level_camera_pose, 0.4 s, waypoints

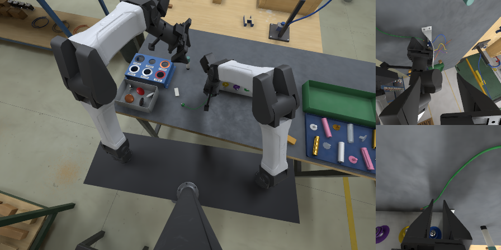R 120 657 431, 11 93 36, -94 -2 34, 20. L -4 442 499, 80 60 7, 12 -27 96, 75. Camera 680, 0 93 36, 100 0 0
R530664358511593536406498534020 L499611375580560507512473596075

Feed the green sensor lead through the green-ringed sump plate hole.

R530667358511592537406498534020 L499611375579560507512473595075
